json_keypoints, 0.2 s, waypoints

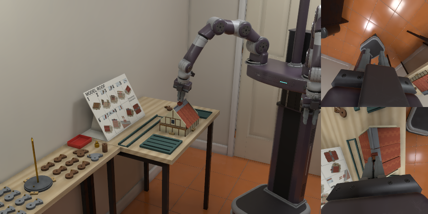R 482 -379 188, -10 -26 -96, -42 89 -20, 8. L 331 345 259, -3 -2 -100, 68 -73 -1, 28. Base. Camera 1823 1141 948, -57 -73 -37, -79 62 0
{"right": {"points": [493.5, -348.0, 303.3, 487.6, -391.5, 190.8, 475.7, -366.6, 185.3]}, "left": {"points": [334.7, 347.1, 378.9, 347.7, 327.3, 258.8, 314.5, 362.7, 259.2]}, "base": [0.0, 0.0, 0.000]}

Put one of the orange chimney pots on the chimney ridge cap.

{"right": {"points": [492.7, -349.6, 304.7, 486.3, -385.5, 189.9, 477.8, -367.5, 186.5]}, "left": {"points": [334.9, 347.4, 378.7, 347.9, 327.7, 258.6, 314.8, 363.0, 258.9]}, "base": [-0.1, 0.1, 0.000]}
